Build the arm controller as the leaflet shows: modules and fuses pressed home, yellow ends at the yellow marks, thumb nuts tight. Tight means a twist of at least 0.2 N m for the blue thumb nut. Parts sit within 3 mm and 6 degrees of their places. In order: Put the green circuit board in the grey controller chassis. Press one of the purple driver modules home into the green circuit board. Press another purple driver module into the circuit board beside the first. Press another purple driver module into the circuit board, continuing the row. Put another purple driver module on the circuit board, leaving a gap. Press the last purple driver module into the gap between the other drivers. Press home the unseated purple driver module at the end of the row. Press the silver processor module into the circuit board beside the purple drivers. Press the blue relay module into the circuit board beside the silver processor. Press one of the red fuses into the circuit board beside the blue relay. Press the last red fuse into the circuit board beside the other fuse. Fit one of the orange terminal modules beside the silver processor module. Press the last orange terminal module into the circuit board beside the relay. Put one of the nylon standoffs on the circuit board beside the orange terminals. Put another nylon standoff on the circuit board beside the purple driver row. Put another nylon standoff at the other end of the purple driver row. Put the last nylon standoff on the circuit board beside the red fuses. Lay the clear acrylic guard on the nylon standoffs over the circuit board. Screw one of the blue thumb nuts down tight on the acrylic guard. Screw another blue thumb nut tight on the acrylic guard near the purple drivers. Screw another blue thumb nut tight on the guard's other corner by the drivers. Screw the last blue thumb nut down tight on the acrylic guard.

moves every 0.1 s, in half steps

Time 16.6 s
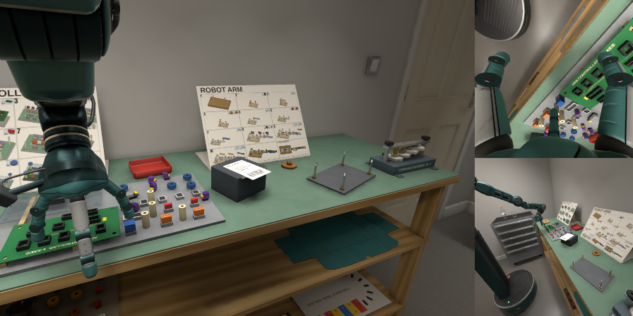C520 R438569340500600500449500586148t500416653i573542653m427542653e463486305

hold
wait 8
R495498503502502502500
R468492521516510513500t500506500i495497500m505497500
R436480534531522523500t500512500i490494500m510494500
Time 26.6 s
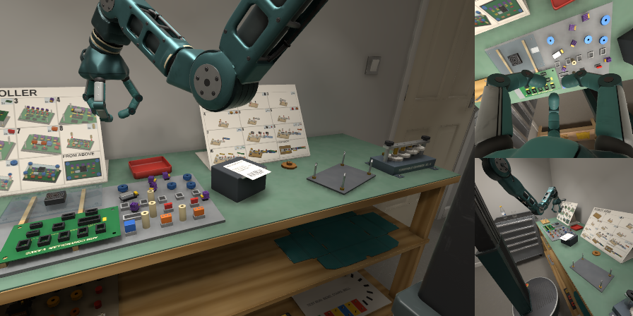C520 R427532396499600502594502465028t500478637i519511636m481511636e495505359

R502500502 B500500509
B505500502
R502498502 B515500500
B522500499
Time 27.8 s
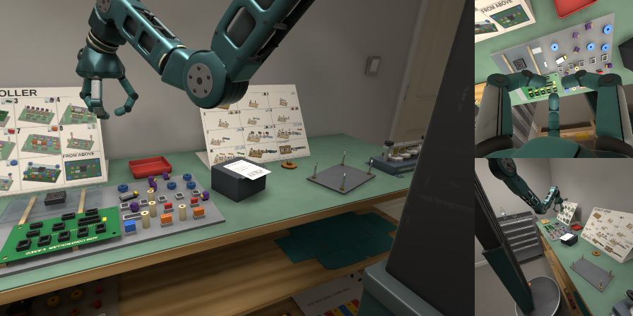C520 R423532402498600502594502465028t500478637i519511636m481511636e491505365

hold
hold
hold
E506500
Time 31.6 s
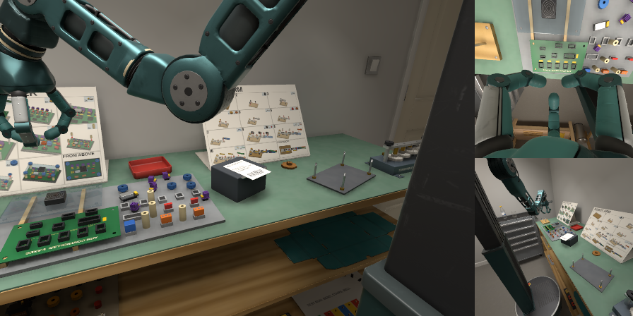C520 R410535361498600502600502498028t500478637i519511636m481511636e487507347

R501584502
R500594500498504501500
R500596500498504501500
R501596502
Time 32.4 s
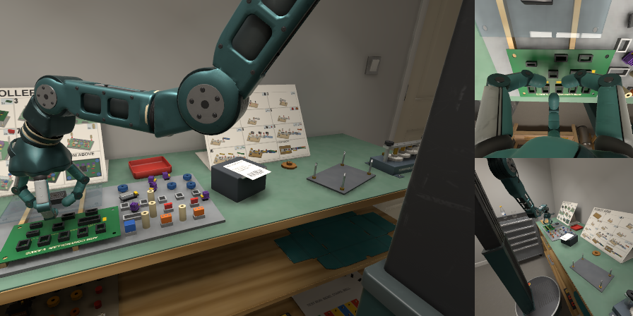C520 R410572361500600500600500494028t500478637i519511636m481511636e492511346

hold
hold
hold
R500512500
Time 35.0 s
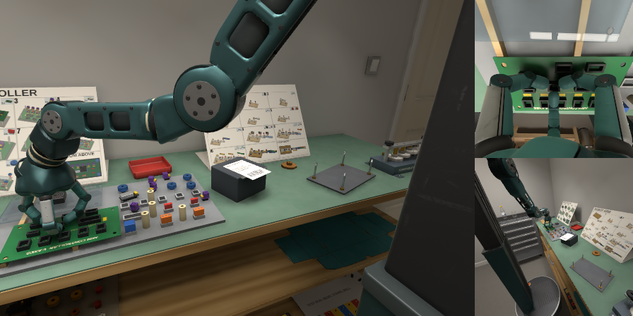C520 R409581361499600500600501494018t500482635i515509636m486508635e491510347

R500486500
R500476500
R500472500t500503498i495497497m504498497
R500468500t500504498i494497497m506497497
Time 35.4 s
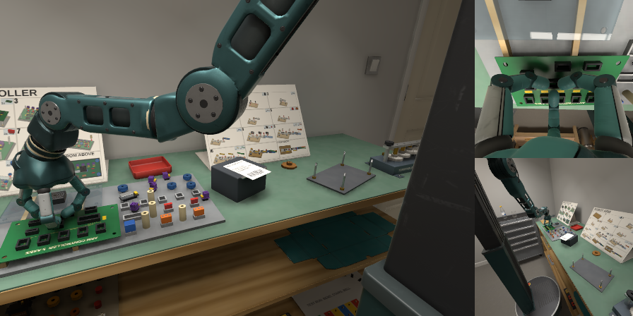C520 R409577361499600500600501494016t500483635i514508635m487508635e492511346

R502456501500498500500t500504499i495497498m505497498
R507446502500496500500t500504499i496497498m504497498
R518440503499488498500t500501503i500500504m499500504
R531440505499478498500t500502503i500500504m500500504
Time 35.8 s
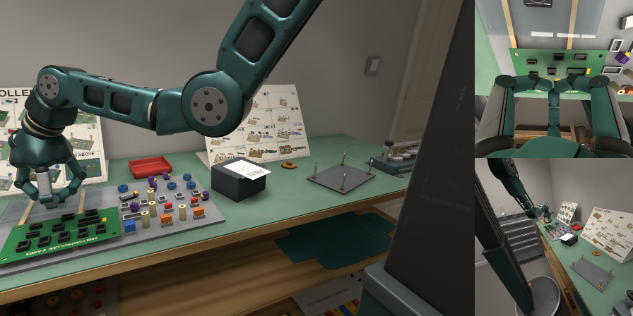C520 R411566361499600500600501498004t500488634i508505633m492504633e494512347

R540450507500474500500t500502503i499500504
R526474504500484500500t500504500i497498501m503498501
Rt500505500i496498500m504498501
Rt500505500i496497500
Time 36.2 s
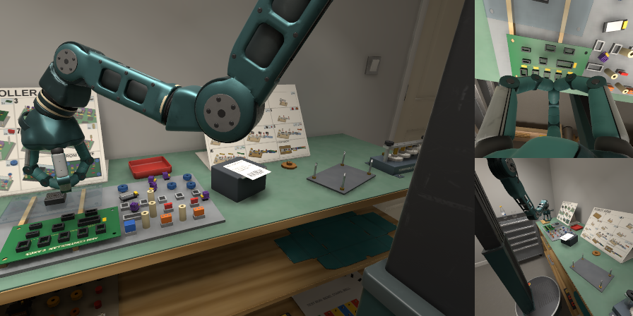C520 R417559362499600500599501510001t500491637i507504637m493504637e498514347

R498502501500500500500t500503498i495497496m504498497
R491514499500506500500t500501497i497498496m502499496
R478532496499514498500t500495498i503502497m496502498
R469544493499518498500t500489500i510506499m490506500
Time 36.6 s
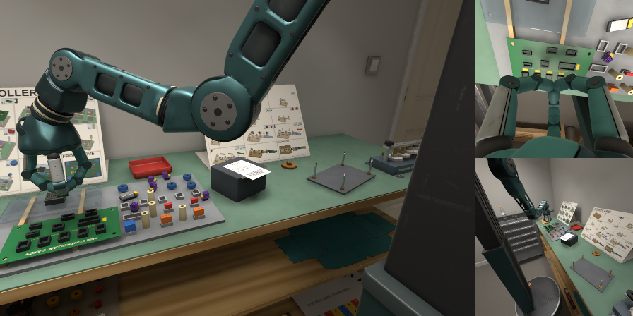C520 R415561362499600500600501507000t500491636i507504637m493504636e496513347

R466548492500520500500t500488501i511506500m489506501
R475536493500516500500
R491516497
hold
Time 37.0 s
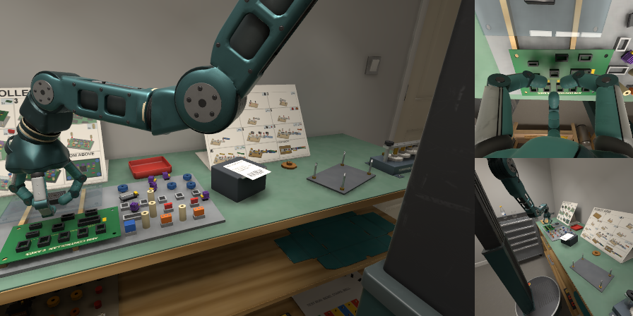C520 R409570361501600500600499495024t500479637i517510636m482510637e491510346

R502500501
hold
hold
R500510500t500499500i501501501m499501500
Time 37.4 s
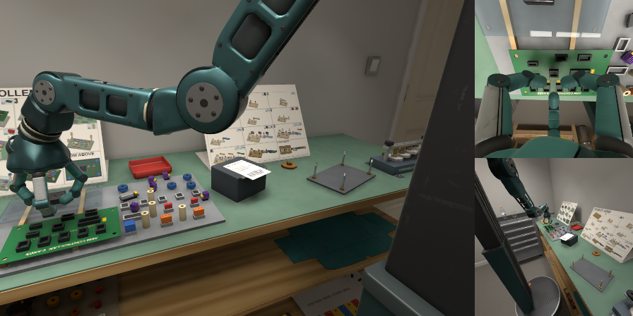C520 R409570361500600500600500495025t500479637i518510636m482510637e491510346

R500526500i501501501
R501524502i501501500
R501510502501500502500
hold
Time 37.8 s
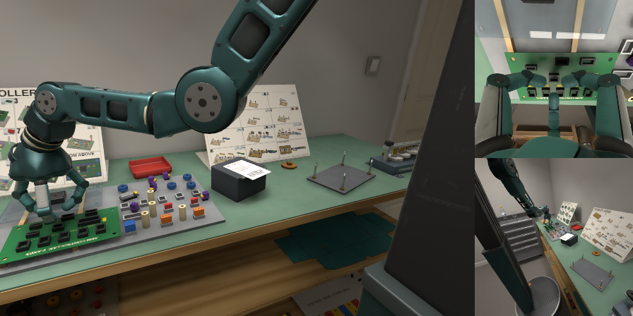C520 R409574361500600500600500495028t500478637i519511637m481511637e491510347

hold
R500502500
R499512498
R499524498
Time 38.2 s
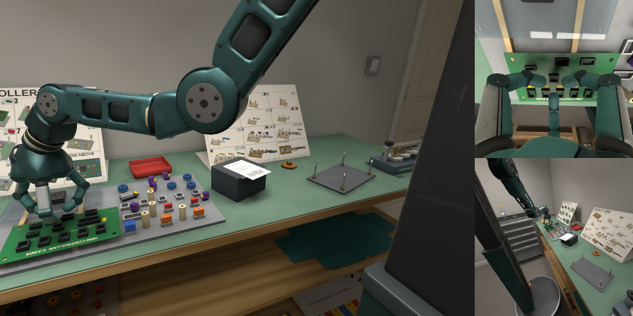C520 R409575361500600500600500495028t500478637i519511636m481511637e492510346

R500528500
R502528499
R502524499
R500518500
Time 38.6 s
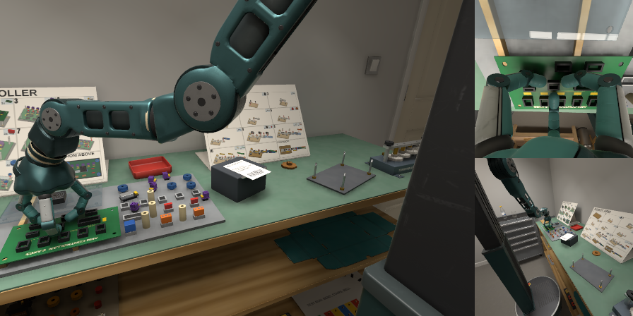C520 R409581361500600500600500495028t500478637i519511636m481511637e491510347

hold
hold
Rt500502501i498499500m502499500
Rt500504501i496498500m504498500
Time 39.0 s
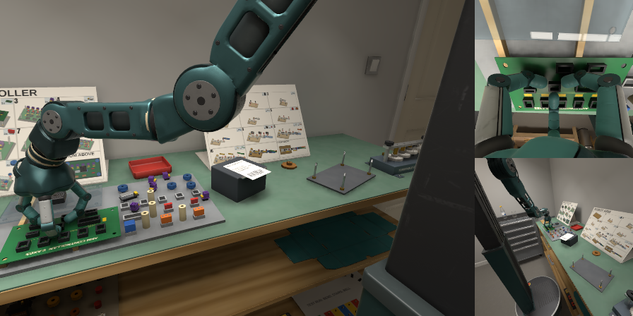C520 R409581361499600500600501494025t500480636i518511636m482511637e490510347

Rt500504501
Rt500503501i496498500m504497500
Rt500503501i499500500m500500499
Rt500502498i495497496m505497496
Rt500507494i488493491m512493491
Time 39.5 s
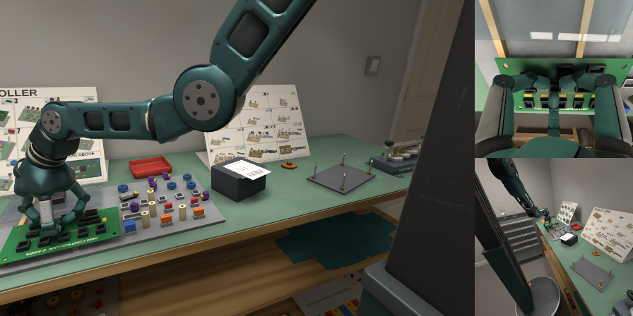C520 R409581361499600500600501494018t500484636i515509636m484509636e490510347

Rt500504496i491495494m509495494
Rt500502498i494496496m507496496
Rt500503498i493496496
Rm508495496
Rt500504498i492495495m508495495
hold
Rt500505497i490494494m510494494
R502500499i490494493
R502494499t500506496i489494493m511494493
R502484499t500507496i488493492m512493492
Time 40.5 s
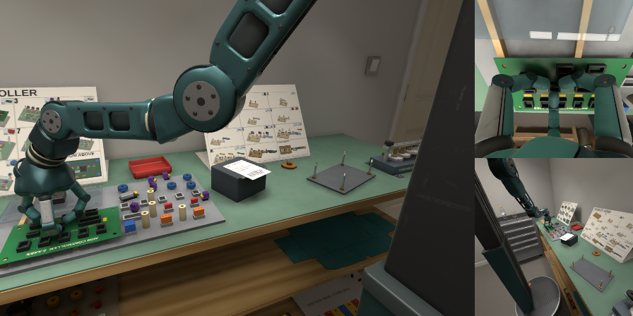C520 R409581361500600500600500495018t500484635i515509636m485509636e491510347

R500476500i488493491
R500472500t500508495i487493491m513492491
R502468499i486492490m514492490
R502456501499498498500t500509494i486492489m514492489
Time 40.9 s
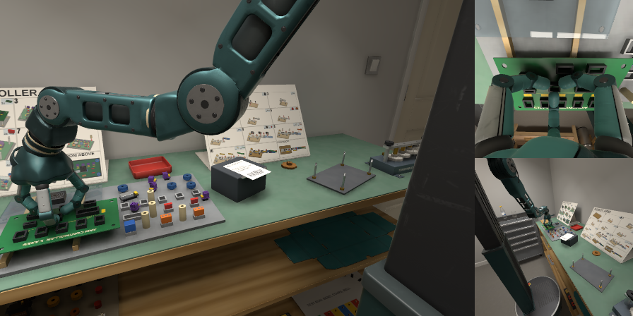C520 R410574361500600500600500495017t500484635i515509636m485509636e492511346

R505444503499496498500
R516438504500488500500i485491488m516491488
R533440505500478500500t500510493i484491487m516491487
R551440510500468500500
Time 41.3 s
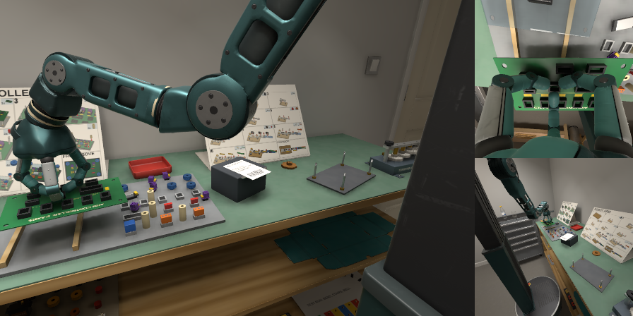C520 R414561361499600500600501507017t500484635i515509636m485509636e495513347

R567442513499458498500t500511493i483490486m517490486
R577456514499452498500
R584470514499448498500t500512492i482489485m518489485
R589486517499446498500t500512491i481489484m519489484
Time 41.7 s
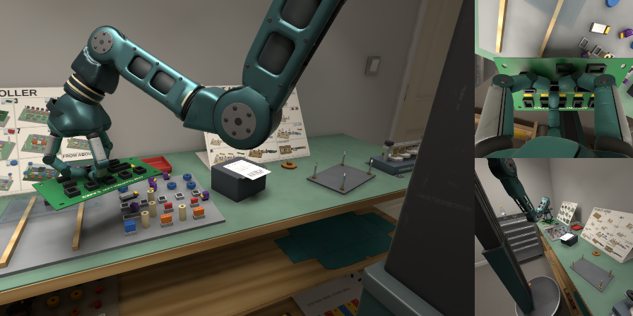C520 R431552364499600500591501542017t500484635i515509636m485509636e505517349

R591496518499448498500
R594502519499448498500t500513491i480489483m520488483
R595502523499448498500t500514490i479488482m521488482
R586500534505448503500
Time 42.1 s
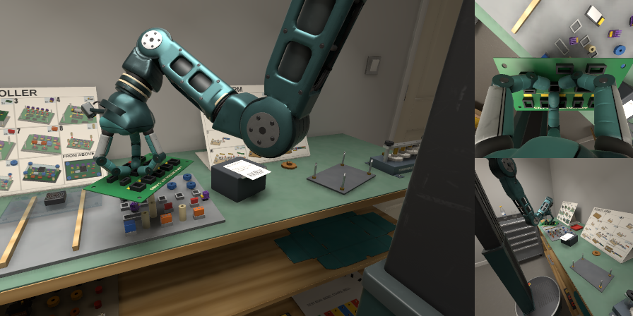C520 R451552369498600501568501573017t500484635i515509636m485509636e515520350

R570500552516448510500t500514489i478488480m522487480
R545498585534448523500
R521494617552448534500t500515489i477487479m523487479
R523488637565450528500
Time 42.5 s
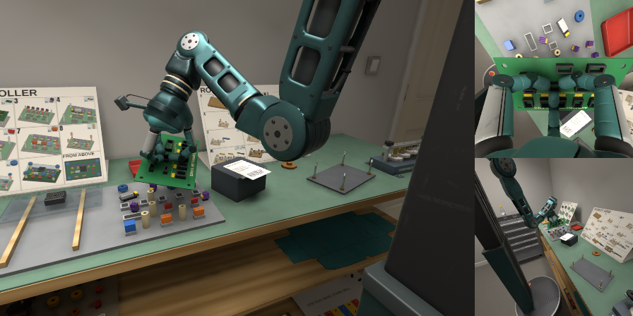C520 R459551390474593525537485592017t500484635i515509636m485509636e523522350

R542486644572456516500t500516488i476487477m524486478
R565484643571460499500
R588486638566464484500
R610488627560470471500
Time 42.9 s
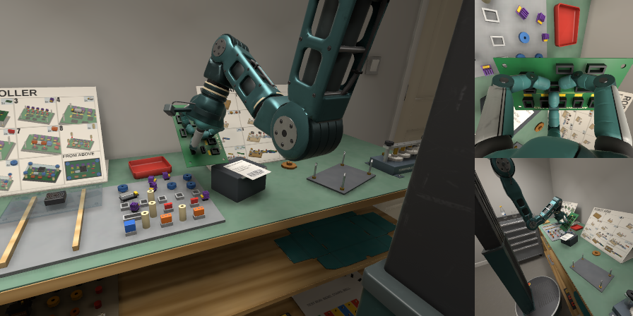C520 R475547421463573557509441580017t500484635i515509636m485509636e528522351

R627492616552472459500
R643496599541474448500
R653500583528476441500
R658504565517476438500
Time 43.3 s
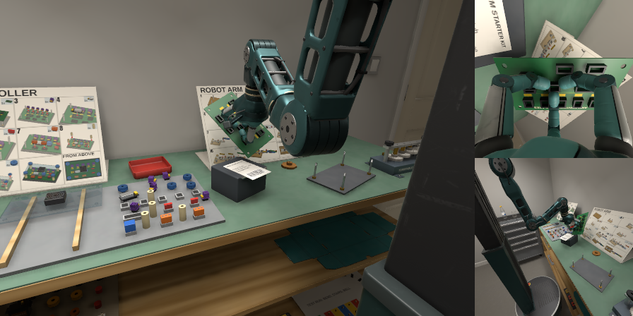C520 R506547442476568570468427560017t500484635i515509636m485509636e531522354

R661506547504476436500
R656510525489474436500
R650512506476470441500i476486476m524486476
R641514488463464447500
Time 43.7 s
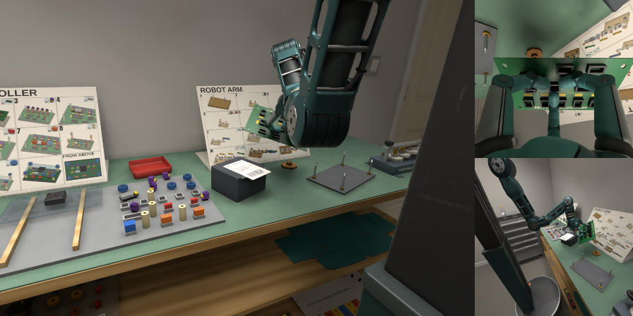C520 R539549445493582557428456554017t500484635i515509636m485509637e534521360

R632516472452460454500
R618514456441456464500
R604510449436452474500
R591504464441450485500
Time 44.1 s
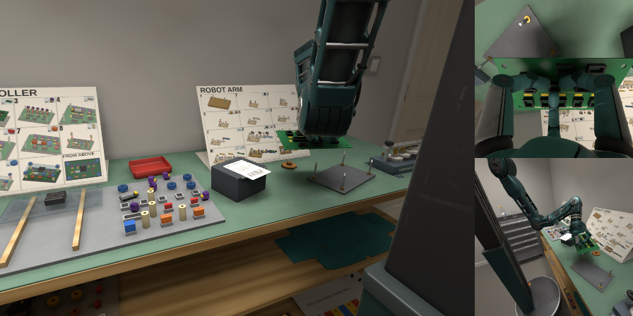C520 R563552435500599517406494534017t500484635i515509636m485509637e539518369

R584500487451448492500
R579500526474448496500
R576500558491450497500
R566498566499456498500
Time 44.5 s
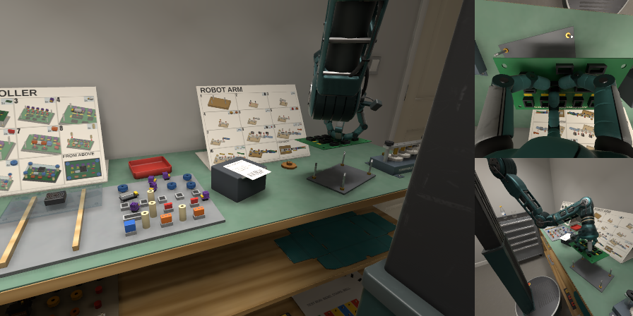C520 R578553440500600499400500502017t500484635i515509636m485509637e546513379

R553498557502464499500
R535498539504474499500
R520498523504484499500
R508498512
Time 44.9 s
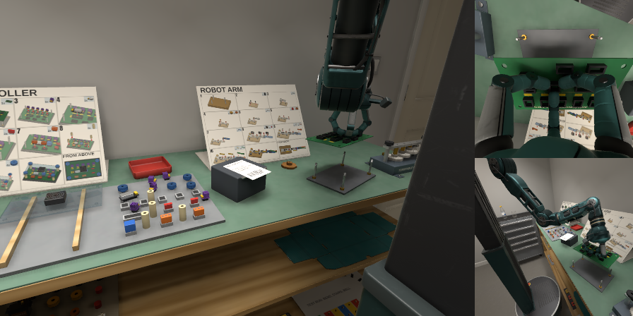C520 R587552449500600500402500481017t500484635i515509636m485509637e551509384

R503500503
hold
hold
R506512494
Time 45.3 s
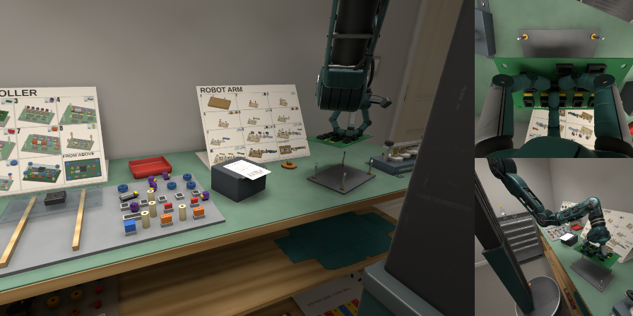C520 R587553449500600500402500481017t500484635i515509636m485509637e551509384

R514530485502500501500
R520554475503498503500
R522570475506498505500
R517562480
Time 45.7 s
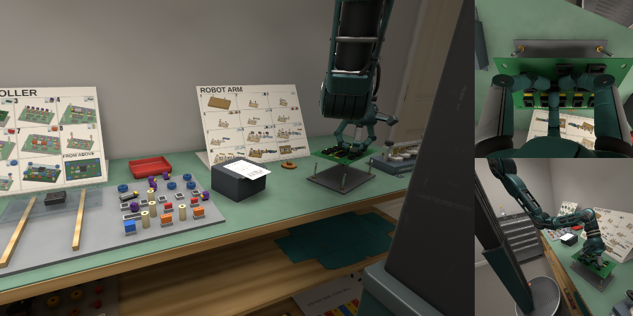C520 R591565444498600503402498480017t500484635i515509636m485509637e552512378

R508540491
R501518498
hold
hold
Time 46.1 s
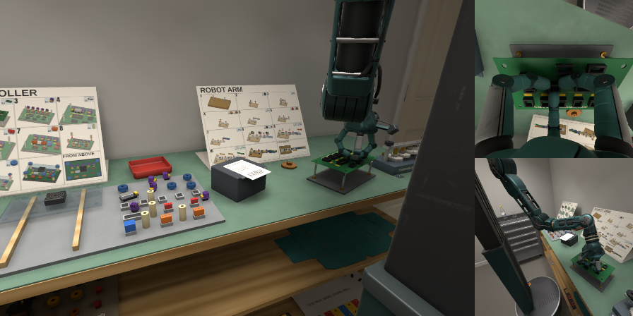C520 R592569444498600503402499480017t500484635i515509636m485509637e552513377

hold
R500506500501500502500
R500512500
R500514500
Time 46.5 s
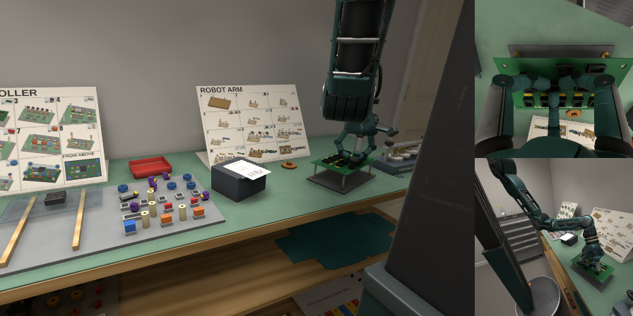C520 R592571444497600503402498480017t500484635i515509636m485509637e552513377

R500512500
hold
hold
hold
R498502501
